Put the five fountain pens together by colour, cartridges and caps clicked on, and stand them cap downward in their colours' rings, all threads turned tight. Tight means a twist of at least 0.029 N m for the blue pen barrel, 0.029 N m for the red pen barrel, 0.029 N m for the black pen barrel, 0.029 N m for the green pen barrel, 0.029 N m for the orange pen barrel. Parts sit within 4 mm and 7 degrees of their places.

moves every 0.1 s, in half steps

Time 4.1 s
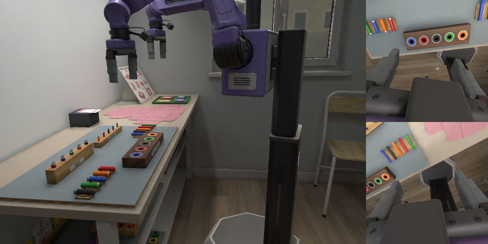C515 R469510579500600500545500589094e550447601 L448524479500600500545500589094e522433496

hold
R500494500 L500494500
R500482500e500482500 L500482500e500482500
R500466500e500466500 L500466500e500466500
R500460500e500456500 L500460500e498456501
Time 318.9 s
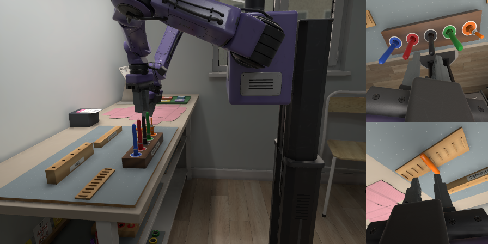C515 R456574549470594518448500415026e511453568 L461552482500600500551500586024e475470403

R490524499511458524500
R492524498509458525500
R492522496509458528500e514560575
R493524497508460526500e519566579
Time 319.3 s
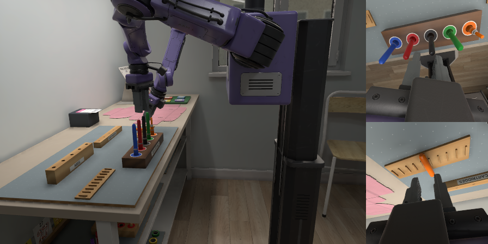C515 R455578549454587515470500405026e511459574 L461552482500600500551500586024e475470403

R493526497504468521500e515564567
R494524499503478515500e509548542
R496516498e503528522
Re502514511 L499500498
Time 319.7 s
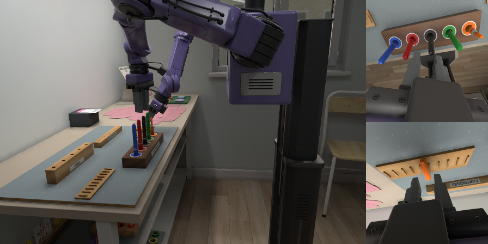C515 R454582548443582509485500401026e513468583 L461552482500600500551500586024e475470403

hold
hold
hold
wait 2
R501512502
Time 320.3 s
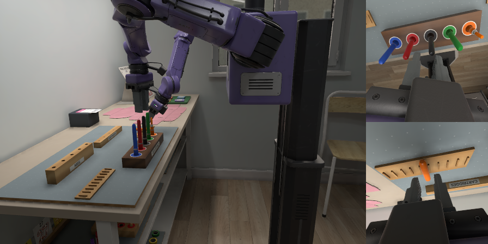C515 R454582548443582508485500401026e513468583 L461552482500600500551500586024e475470403

R502524503
R502534503
R502534503
R501524502
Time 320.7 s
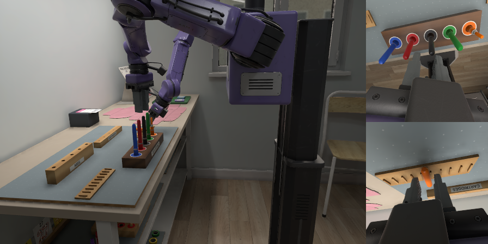C515 R454586549443582508485500401026e511472584 L461551482500600500551500586024e475470403

hold
hold
hold
R502500499500500500474
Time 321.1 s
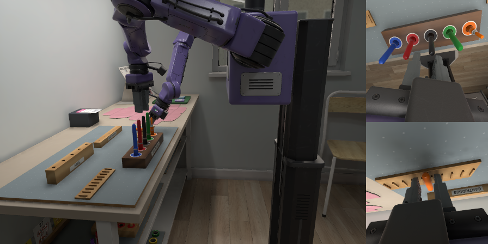C515 R454588549443582508485500401026e511473584 L461551482500600500551500586024e475470403

hold
hold
hold
R499496498
R500482500501502497500
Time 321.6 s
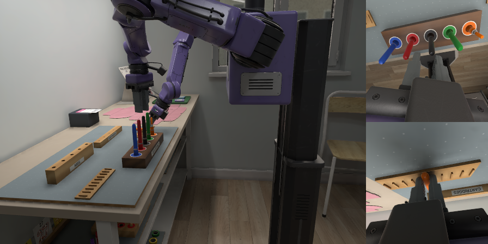C515 R454588549443582508485500401011e511473584 L461552482500600500551500586024e475470403

R500464500498506494500
R503454501497516485500
R506454501495528477500
R508458502493534471500e491416425
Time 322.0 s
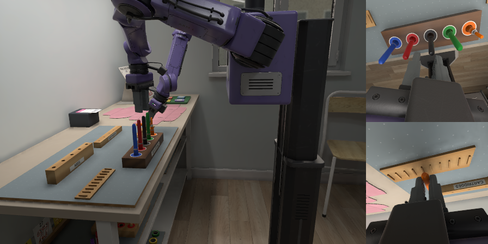C515 R455581549451587512475499403011e511465579 L461551482500600500551500586024e475470403

R510458501492538469500e492422419
R511458498491538468500e499432426
R508458494487540470500e505450446
R509460492485538469500e513472480
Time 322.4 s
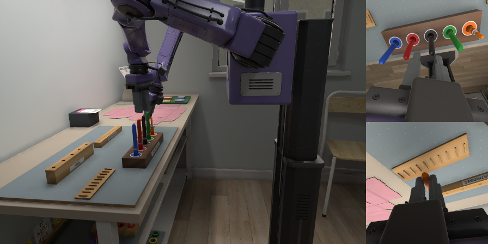C515 R456574549470594515454500411011e511453567 L461552482500600500551500586024e475470403

R511462488483538471500e518492512
R513464484481538472500
R515464483480538473500
R514464481478538474500
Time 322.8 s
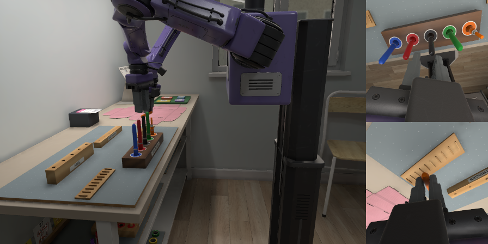C515 R458568547488599510436500423011e514452570 L461552482500600500551500586024e475470403

R513466480476538475500
R513468477475538476500
R513468472476538478500
R513470470474538479500
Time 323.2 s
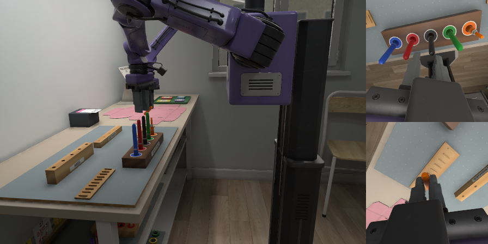C515 R460562543502600496421500439011e516454575 L461552482500600500551500586024e475470403

R513470465473538482500
R512472463472538483500
R512472461470538484500
R513474458470538487500
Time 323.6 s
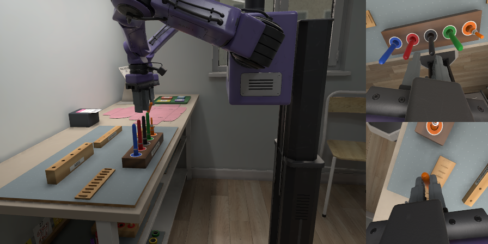C515 R462557536509597479409500458011e518456578 L461551482500600500551500586024e475470403

R514476455470538487500
R512478453469538489500
R512478453467538490500
R511478452467538493500
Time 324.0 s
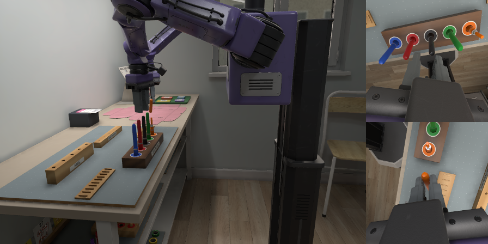C515 R464554529508591460402500479011e522458583 L461552482500600500551500586024e475470403

R511478452468538495500
R510478453466538496500
R508480454467538498500
R507482457467538500500
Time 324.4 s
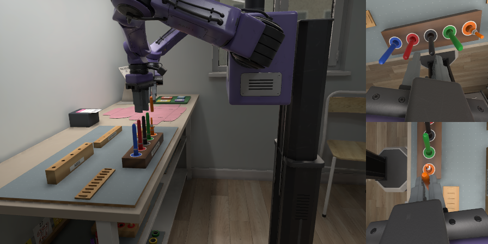C515 R466550521499582443400500501011e527461589 L461552482500600500551500586024e475470403

R507484460468538502500
R506486462467538505500
R505490463467538505500
R501496468467538508500
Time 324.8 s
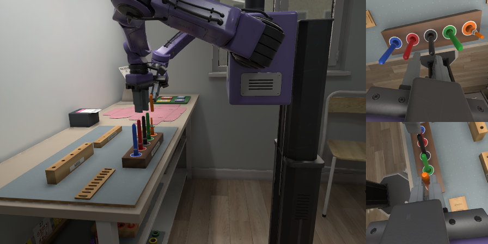C515 R467548514483570430403500523011e533465595 L461551482500600500551500586024e475470403

R499506477469536508500
R497518485474530508500
R498526494483522507500
R499524498491512504500
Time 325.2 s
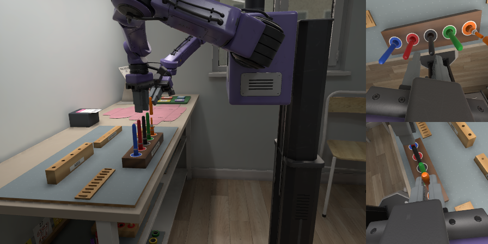C515 R466551512469558425408500539011e537475600 L461551482500600500551500586024e475470403

R498514501497506502500
hold
hold
hold
R501506497
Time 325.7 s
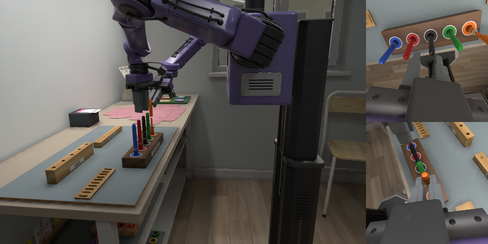C515 R466552512467558425409500540011e538477601 L461551482500600500551500586024e475470403

R502514496
R502524496
R501532497
R500536500
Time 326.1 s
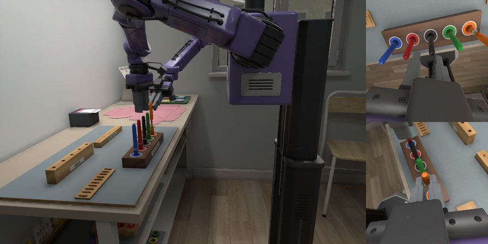C515 R466556511467558425408500540011e536479601 L461551482500600500551500586024e475470403

R500536500
R500526500
hold
hold
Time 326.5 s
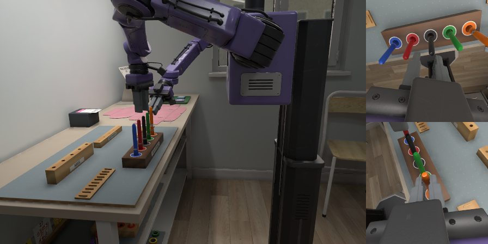C515 R466560512467558425408500540011e535482601 L461552482500600500551500586024e475470403

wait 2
R501500502
hold
R501504502
R500506500
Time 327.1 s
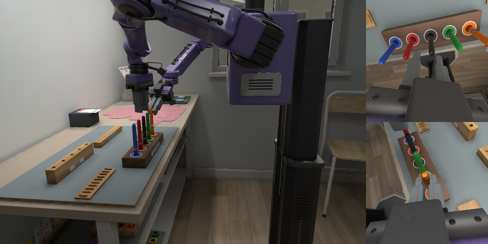C515 R466560512467558425408500540011e535482601 L461552482500600500551500586024e475470403

R500508500
R500508500
hold
hold
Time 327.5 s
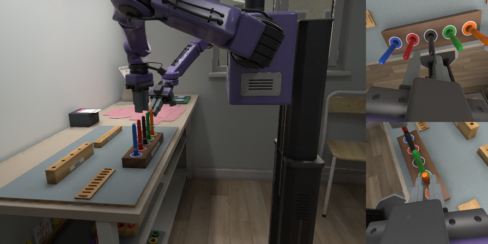C515 R466562512467558425408500540011e534483602 L461552482500600500551500586024e475470403

hold
hold
R500500500500500500515
hold
hold
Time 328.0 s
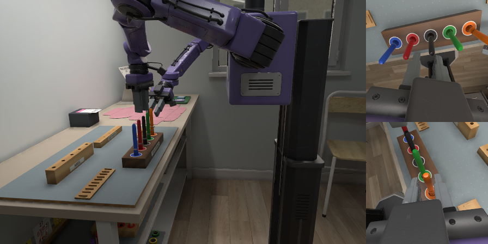C515 R466562512467558425409500540026e534483602 L461552482500600500551500586024e475470403

hold
R500510500 L502498511500492500500
R499526498 L507496532500476500500
R499544498 L511494564500460500500
